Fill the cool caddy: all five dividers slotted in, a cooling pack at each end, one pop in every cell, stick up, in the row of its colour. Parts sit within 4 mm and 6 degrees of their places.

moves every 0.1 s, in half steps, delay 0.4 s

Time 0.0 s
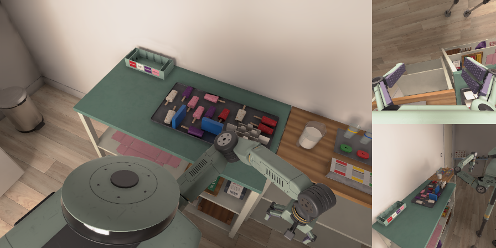C552 R588725311500600500423500564120e544705378

hold
R500500498
R496500490496500502500
R490500478492500504500e500500500
R484500464486498506500e498498500
R477498448480498508500e498496500
R467496432474496512500e500496498
R457490419468494516500e502498498
R449482411464494520500e502500498
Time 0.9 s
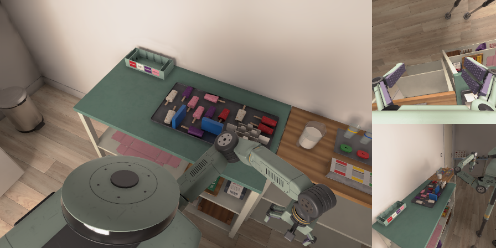C552 R587725309499600497423501564120e544705378

R437472401460492528500e502498496
R427460393458488535500e504498494
R419446389455484543500e504498494
R413428389455480551500e504498494
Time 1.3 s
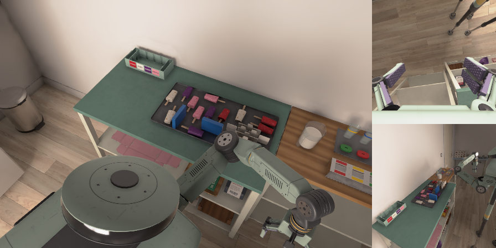C552 R580724295491597479421506561120e544703378

R411410393457478559500e504500494
R415394399459476569500e504500494
R425384409463476578500e504500496
R439372419467474588500e504500496
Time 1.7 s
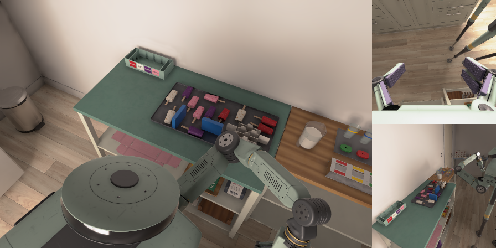C552 R565716273473583451415503552120e545702376

R457366429473472594500e504502496
R481372440479474598500e506504494
R503380446485474604500e506502494
R527396450491474610500e506502494
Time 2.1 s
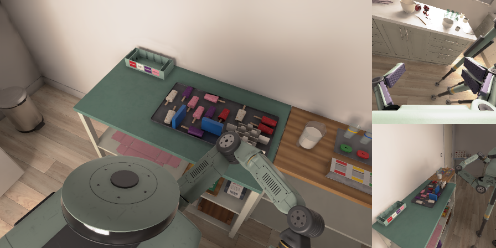C552 R546691249450540423414467538120e545700374

R545418457497476610500e506502494
R558444461503478608500e506502492
R568472463507480608500e506500492
R570498465511480608500
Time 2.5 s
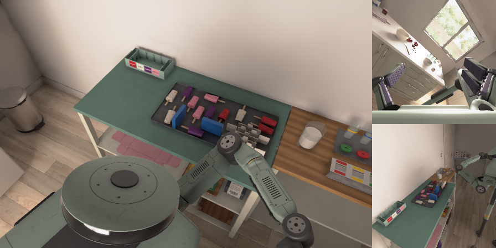C552 R543668238453499412443424531120e546699373

R566526469515482602500
R560548473519482596500
R552564477521482592500
R538574482521484584500e504500494
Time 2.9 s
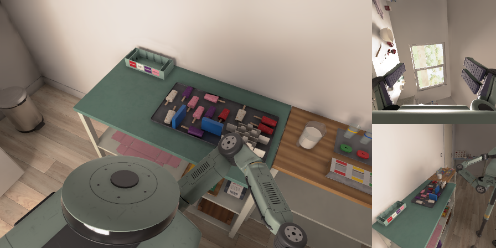C552 R556655228485472405520405525120e547698370

R526584488523484578500e506502494
R516586492523486570500e502496494
R504580496521488560500e498492494
R498574500521488552500e498492494
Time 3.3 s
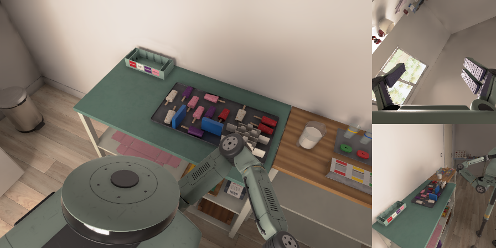C552 R567664223511482402571432520120e547697369

R494562502519490542500
R490554504516492534500
R492540504512494524500
R494526504508496516500
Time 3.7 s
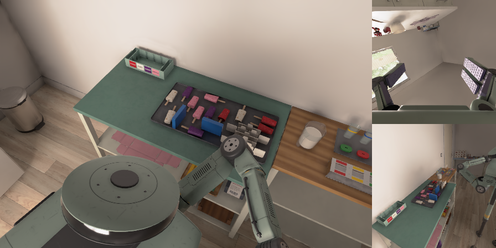C552 R571683221524510403595478522120e548697368

R496514502506500508500
hold
R500498500500500500500
hold
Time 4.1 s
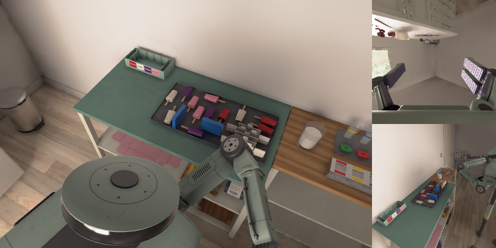C552 R569693222525525406597497525120e548696367

R500500500
hold
B502503501
B506508503
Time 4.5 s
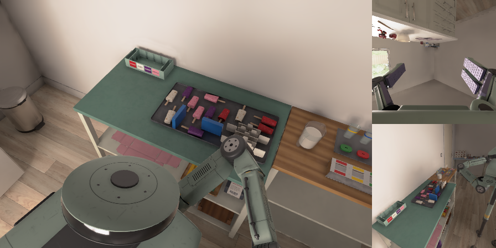C552 R569695222525528407597500526120e548696367

B510514506
B513519507
B516523509
B519527510
B521530512
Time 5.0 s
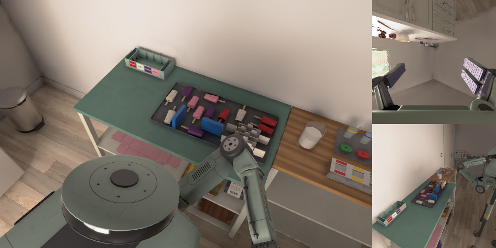C552 R568695224525528407597500526120e547696369

B523534513
B525537515
B528540515
B529542516
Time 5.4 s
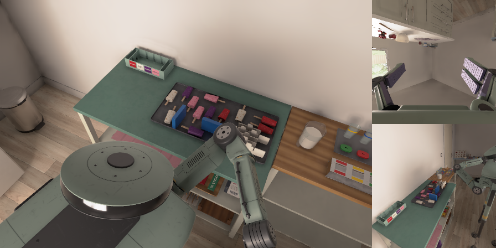C552 R567695238527528408596500529120e541696383

B530544517
B530543517
B530543517
B530543517
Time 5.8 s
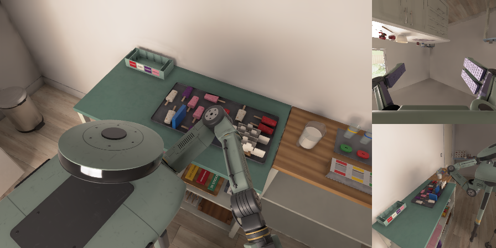C552 R563695261531528409595500533120e532696405

B530544517
B528542516
B527540515
B526538514
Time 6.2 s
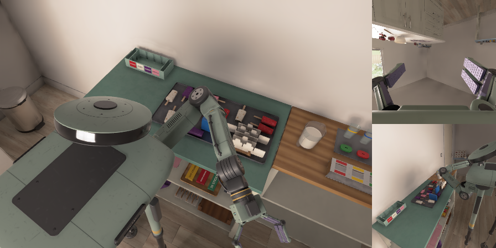C552 R557695293536528411592500538120e515696438

B523534513
B521531512
B519527511
B517523509
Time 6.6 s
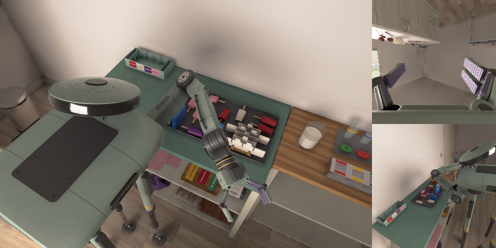C552 R550695316540528413591500542120e505696456

B513518507
B510514506
B506509504
B503504502
